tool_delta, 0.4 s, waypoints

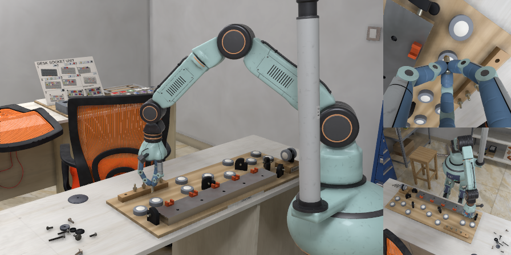R -123 630 1380, -2 100 1, -66 -2 75, 3, tips 0 -9 146, 9 5 146, -8 5 146. Base. Camera 748, 0 30 95, 100 -2 0

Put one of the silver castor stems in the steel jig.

R479416506501500500497t500505497i494496496m506497496 B500500500
